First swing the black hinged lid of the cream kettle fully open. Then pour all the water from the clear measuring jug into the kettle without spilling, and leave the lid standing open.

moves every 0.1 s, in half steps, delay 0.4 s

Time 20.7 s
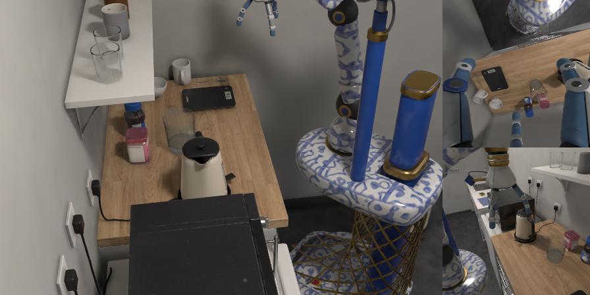C538 R528712701501600500438500421142t500418647i571541647m429541647e591690669

hold
R498502495t500504500i497498500m503498500
R495504487499500502500t500509503i489493504m511493504
R490508474500498504500t500502500i498499500m502499500
R484514462499498506500t500503499i498499499m502499499
R477518448501496507500t500500498
R473522438500496509500t500503499i498499499m502499499
R469524427500496511500t500504500i497498500m503498500
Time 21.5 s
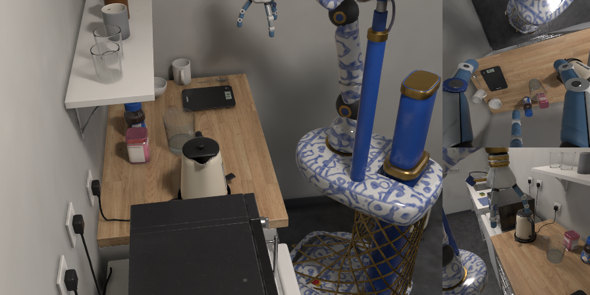C538 R527713699500600500438500421134t500424648i565537649m435537649e592690668

R468526420500496511500t500505500i496498500m504498500
R465526416500496511500
R466526415500494511500t500503500i497498500m503498500
R466526415500494511500t500507500i497498500m503498500
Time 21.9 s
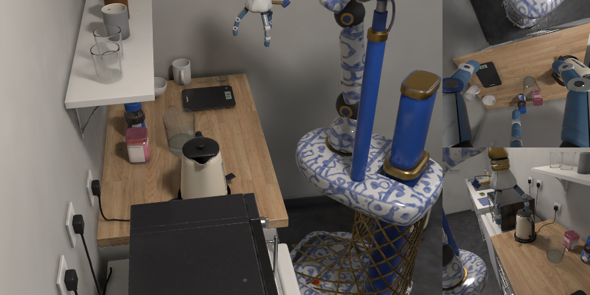C538 R522717687494600500441497420132t500426647i564537647m436537647e596689664

R466526415498496510500t500503500i496498500m504498500
R465526416498496510500t500507500
R465526416500496511500t500501500i496498500m504498500
R468526415500496511500t500506500
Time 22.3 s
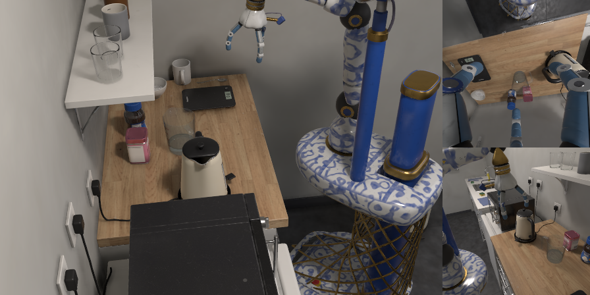C538 R515723670487599501444493418122t500431647i560534647m440534647e599689660

R468526415499494513500t500501500i496498500m504498500
R465526416499494513500t500506500i493496500m507496500
R465526416500496511500t500501500i495497500m505497500
R465526416500496511500t500511500i485491500m515491500
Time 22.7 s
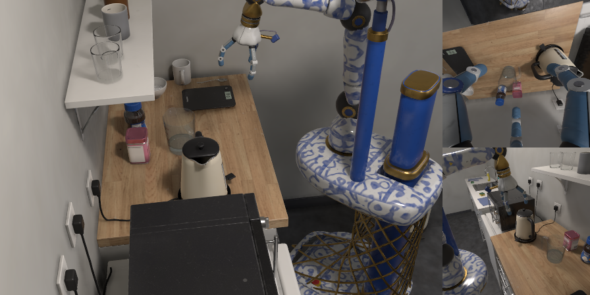C538 R508729652480598500447489416112t500437647i556532647m444532647e599689659

R465528416499494513500t500501500i498499500m502499500
R465528416499494513500t500505500i497498500m503498500
R464530418499494513500t500498500i496498499m504498499
R462532419499494513500t500507500i484491498m516491498
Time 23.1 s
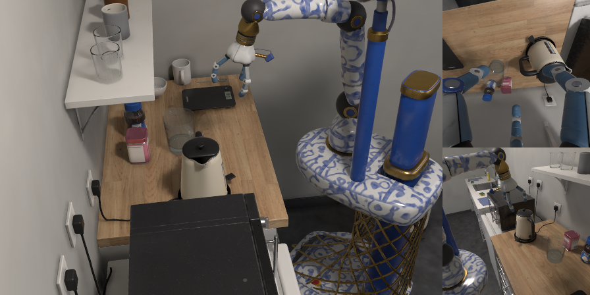C538 R501734634473596499451486414099t500441647i549529647m451529647e595689658

R462534419500494515500t500500499i499499500m501499500
R464534424499494517500t500505500i499499500m501499500
R465534432499492517500t500505500i501501501m499501501
R467534446500492515500t500511500i497498500m503498500
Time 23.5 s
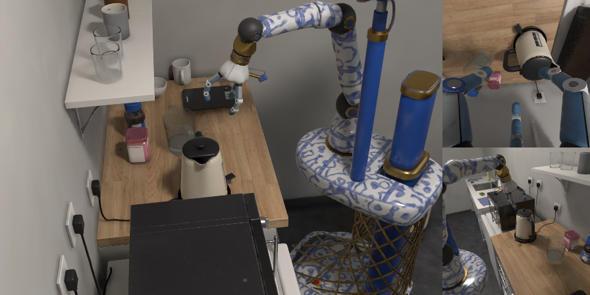C538 R493740616465594498456481412085t500446647i542525647m458524647e587690658

R472532461500494515500t500507499i489494498m511494498
R478526477501494513500t500514497i479487494m521488494
R487518490500496511500t500503500i498499500m502499500
R493510497499498506500t500503501i499500501m501499501
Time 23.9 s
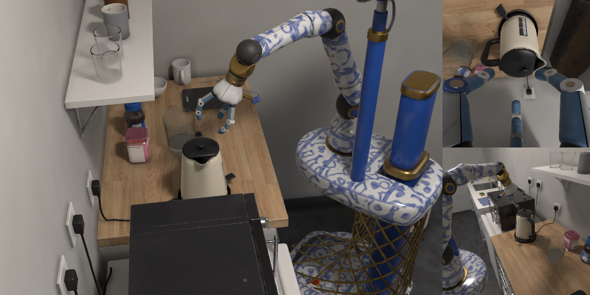C538 R486747601455589496462477410074t500452647i538522647m462522647e579693655

Rt500499502i509505503m491505503
hold
R499500502
hold
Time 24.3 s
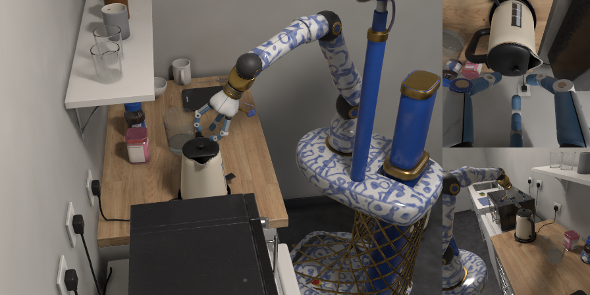C538 R482752596448585494467474409049t500462645i526515645m474515645e576694653

hold
R494514499500498500500t500504500i497498500m503498500
R487528501t500506500i495498500m504497500
R483532499t500506500i495498500m504498500
R485530500t500506500i495498500m504498500
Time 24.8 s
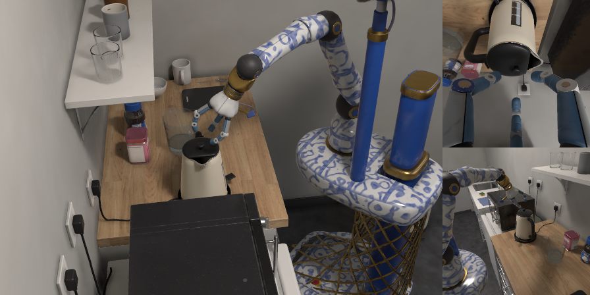C538 R481753596448585494468474409059t500462647i532518647m468519647e576694653

R487524499499498502500t500506500i496497500m504498500
R489518500t500506500i496497500m504498500
R494514499t500506500i496497500m504498500
R496510498t500506500i496497500m504498500
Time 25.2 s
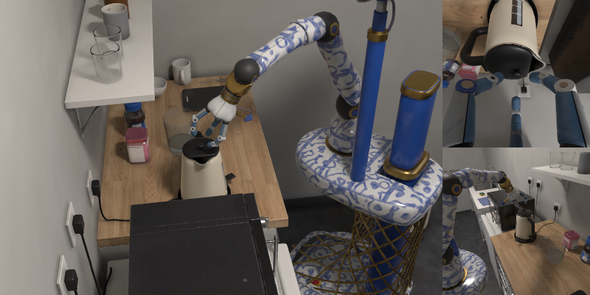C538 R479757596448585493468474409050t500468647i529517647m471517647e573695653

R497506501t500506500i495497500m504497500
R497504501t500506500i495498500m504497500
Rt500506500i495498500m504497500
R498502499t500506500i495497500m505498500
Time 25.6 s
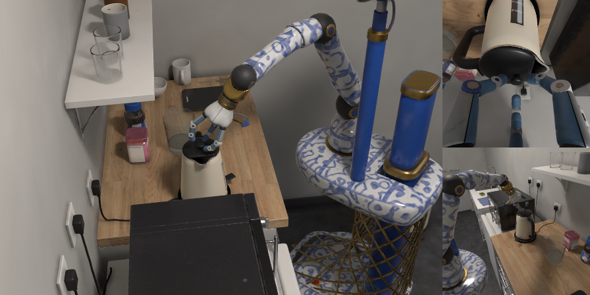C538 R477761596447585493469473409038t500475647i524514647m475515647e571696653

R498502499t500500499i496497500m505498500
Ri500499500m505498500
Rm504497500
R497502501m504497500
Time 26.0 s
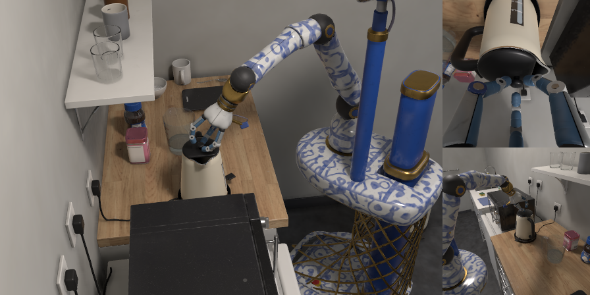C538 R476763596447585493469473409026t500482647i519511647m479511647e571696653

Rm505497500
Rm505497500
Ri497499499m502499499
R499498502496500498500t500506498i491495496m507496496
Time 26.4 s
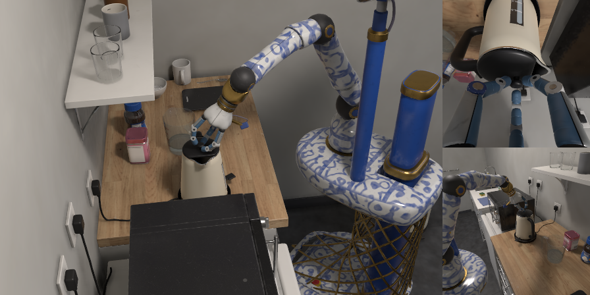C538 R476763595447585493469473409022t500481647i518510647m485509647e570696652

R500494504490500498500t500510496i486492493m511494493
R499488508481500498500t500509496
R500484511475500497500t500510495i485492492m509495494
R497482516469500495500t500505498i490494495m504498498
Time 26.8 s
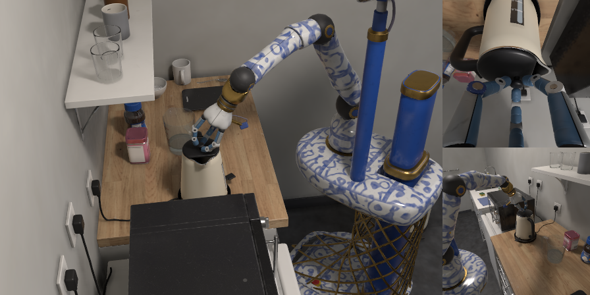C538 R476763596447585492469473409019t500481646i518510647m488507647e570696652

R495480520465500495500t500499501i497497499m497502502
R495482520462498496500t500499501i499499500m498501502
R498482519462498496500t500501500i497499499m501500500
R497482521460500495500t500498502i503502503m495503504
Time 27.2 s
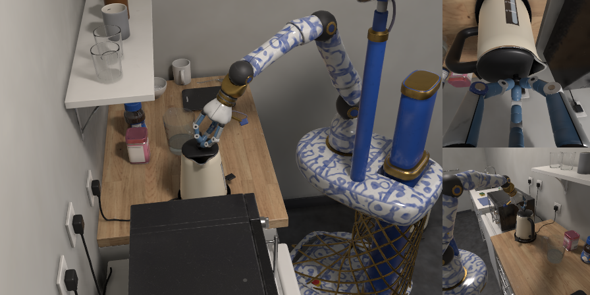C538 R476761596449584481469461413002t500489643i511507644m498502641e572695656

R496484524461500494500t500500503i501501503m498501504
R496488524463500494500t500501502i500500502m499501503
R496490524462500496500t500504501i497498501m503498501
R497490525460498495500t500506500i496498500m504498500
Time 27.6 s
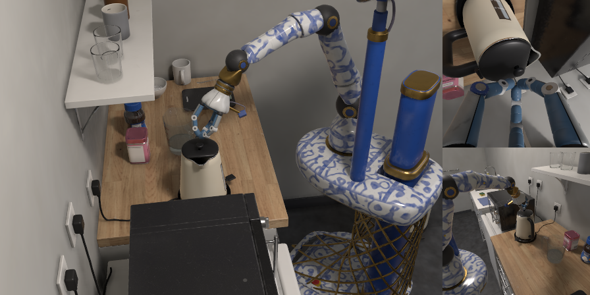C538 R476757600452578459467441426002t500488644i509505644m495503643e576694663

R497492527460498495500t500506500i496498500
R495494526463500494500t500506500i495497500e479536591
R497496527463500494500t500503499i497498499m504497498e477546595
R497498527460498495500t500506497i494496497m507495496e477554595
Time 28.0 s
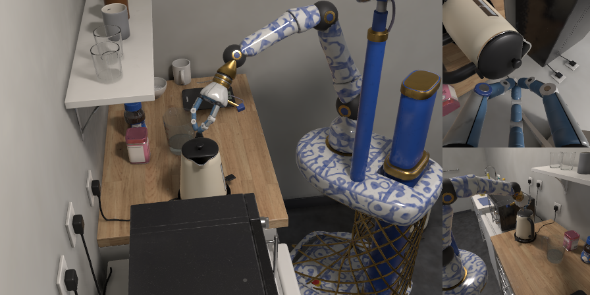C538 R475753604454565440464424445003t500489647i510505647m494504647e576695674

R496500529460498495500e476562592
R497502527462500496500t500506497i494497496
R497504527463500494500
R497504525465500495500i494497497
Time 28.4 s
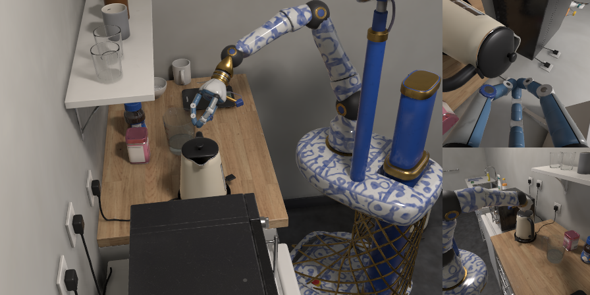C538 R474751610457549424461414467000t500492648i508504648m494504648e573701691

R497506521469500497500
R498506514475500497500t500505497m506496496
R499506513481498498500
R499504508487498499500t500500498i499499498m501499498
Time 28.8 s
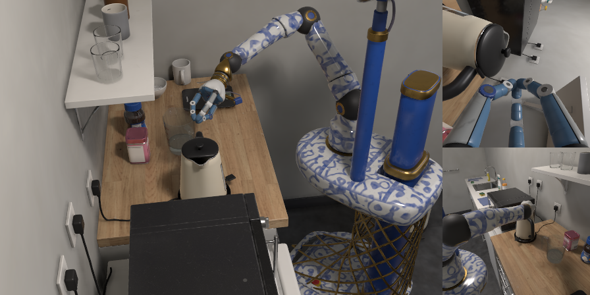C538 R473751615458528414458410491000t500493647i507504647m495504648e568715709

R500502504492500499500t500490499i507504499m492505499
Rt500485499i512507499m486508499
Rt500486500i512507500
R500500500
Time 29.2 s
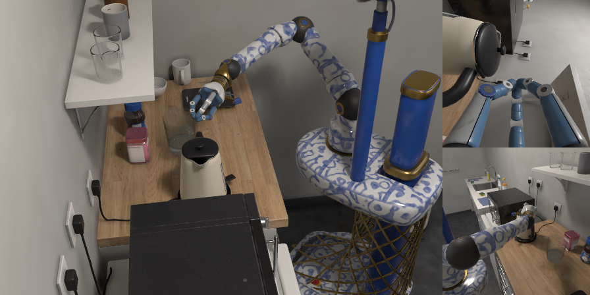C538 R473752618459514410457410506000t500493647i507504647m495504647e565729720

Rt500498501i503502501
Rt500498500i503502500m497501500
R500500504504496502500t500496500i504503500m496502500
R501498512506494505500t500498500i502502500m497501500
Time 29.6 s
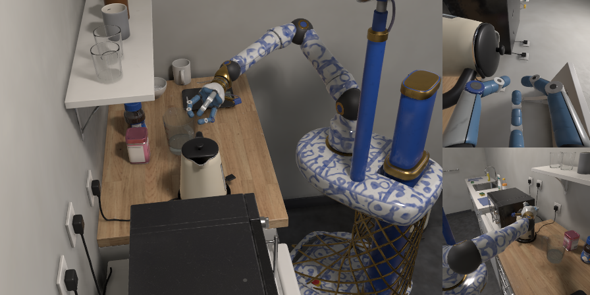C538 R473752619458512410456411508026t500478646i518510646m483511646e565731722

R504496520510490507500t500495500i505503500m495503500
R504496526515484511500t500497500i503501500m497501500
R505494533518480513500t500494500i505503500m495503500
R505494537522478514500t500498500i502501500m498501500
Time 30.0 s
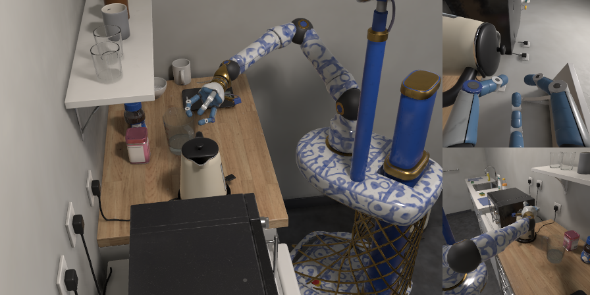C538 R473752619460513409457410506034t500474646i522513646m479513646e565731721

R506494540526476516500t500494500i505503500m494503500
R506496540526474516500t500498500i502501500m497501500
R503496541526474516500t500493500i506504500m494503500
R503496541525474518500t500498500i502502500m498501500
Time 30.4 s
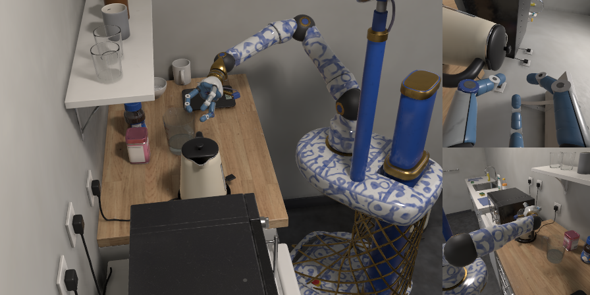C538 R474751625469520407464407492044t500470647i526515646m474515646e566727719

R502498538525474518500t500493500i506504500m494504500
R499500537525474518500t500498500i502501500m498502500
R496502538526474516500t500493500i506503500m494504500
R494502537524474515500t500498500i503501500m498501500
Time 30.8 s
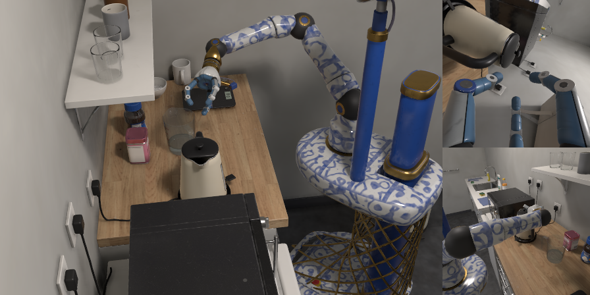C538 R476751634482534408479407469055t500464647i530518647m469517646e565723715

R491504535526476516500t500493500i506503500m494503500
R489506534525476518500t500498500i502501500m498501500
R488506532525474518500t500493500i506504500m494504500
R485510533526474516500t500498500i502502500m498501500
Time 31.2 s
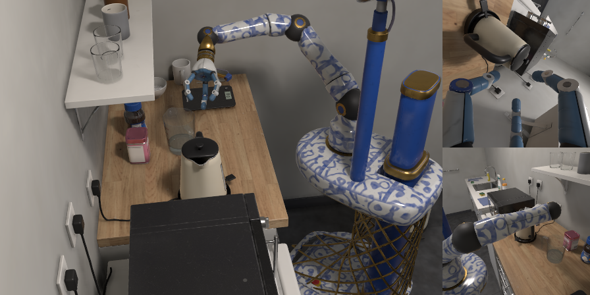C538 R476751642494549413498413451066t500459647i535520647m465521646e560723711

R482512531526474516500t500493500i507504500m494504500
R481512529526476516500t500498500i502501500m498501500
R479514528525476518500t500493500i507503500m493504500
R479516528525474518500t500498500i502501500m497501500
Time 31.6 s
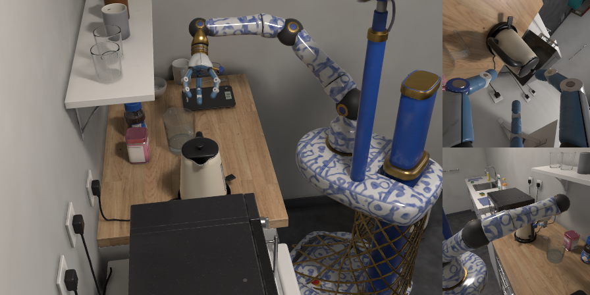C538 R473753650502563423518424438076t500453647i540523647m460523647e554724706

R475518526525474518500t500493500i506504500m493504500
R473520525526474516500t500498500i502502500m498501500
R472522523528476517500t500493500i507504500m494504500
R473524521527476519500t500498500i503501500m498501500
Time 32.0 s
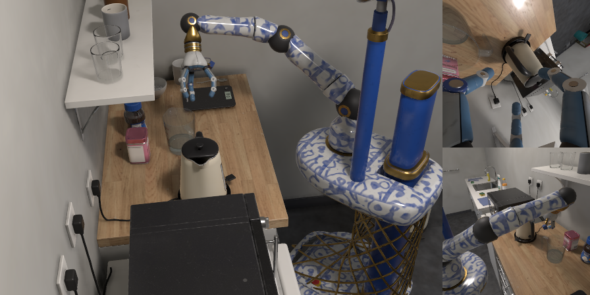C538 R469757657506577436538439431088t500448647i545526647m455526647e546727699

R473524521525474518500t500493500i506503500m494504500
R472526518525474518500t500498500i501501500m498501500
R474528514527474519500t500494500i506503500m494503500
R476528515527476519500t500499500i501501500m499501500
